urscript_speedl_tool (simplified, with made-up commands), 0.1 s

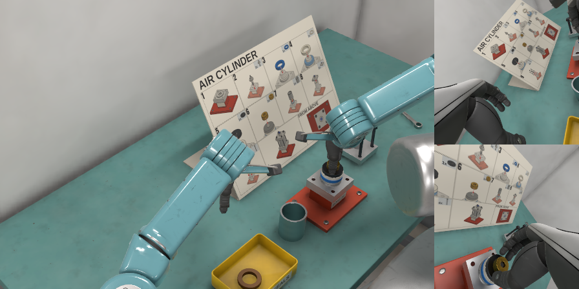R 258 880 949, 0 100 0, 25 0 97, 30, tips 15 24 124, 24 69 125, 7 69 126. L 5 833 806, 0 100 0, 26 0 -97, 57, tips 15 -10 124, 21 -83 126, 4 -83 125. Base. Camera 1005, 0 66 75, 100 0 0

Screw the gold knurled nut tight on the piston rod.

right: speedl(in_tool([0.004, 0.000, 0.001, 0.03, 0.03, -2.26]), a=5)
right: rq_move(168)
right: set_thumb([0.000, 0.000, 0.000])
right: set_index([0.000, 0.000, 0.000])
right: set_middle([0.000, 0.000, 0.000])
left: speedl(in_tool([0.000, 0.000, 0.000, 0.00, 0.00, 0.00]), a=5)
left: rq_move(101)
left: set_thumb([0.000, 0.000, 0.000])
left: set_index([0.000, 0.000, 0.000])
left: set_middle([0.000, 0.000, 0.000])
set_base([0.000, 0.000, 0.00])
